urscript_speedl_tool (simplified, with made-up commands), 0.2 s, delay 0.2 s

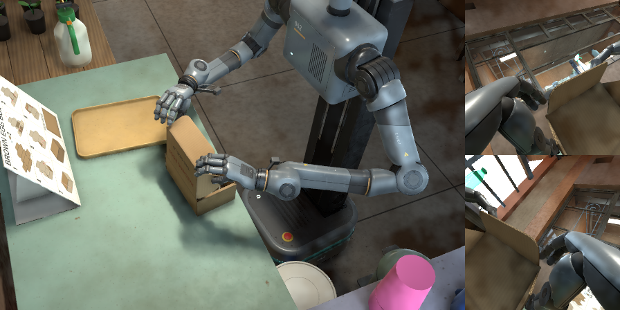R -136 1100 1049, -31 56 -77, -24 -83 -51, 65, tips 16 6 123, 27 87 125, 6 87 125, -16 87 121. L -19 1093 856, -83 54 14, 54 84 -2, 64, tips 16 -6 123, 27 -87 125, 6 -87 125, -16 -87 121. Base. Camera 2080, 3 76 64, 100 -4 0

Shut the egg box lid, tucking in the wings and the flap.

right: speedl(in_tool([0.036, 0.009, 0.026, 0.29, 0.49, -0.37]), a=5)
right: rq_move(84)
right: set_thumb([0.000, 0.000, 0.000])
right: set_index([0.000, 0.000, 0.000])
right: set_middle([0.000, 0.000, 0.000])
right: set_ring([0.000, 0.000, 0.000])
left: speedl(in_tool([0.048, -0.010, 0.035, -0.26, 0.52, 0.39]), a=5)
left: rq_move(85)
left: set_thumb([0.005, 0.003, -0.001])
left: set_index([0.000, 0.000, 0.000])
left: set_middle([0.000, 0.000, 0.000])
left: set_ring([0.000, 0.000, 0.000])
set_base([0.000, 0.000, 0.00])
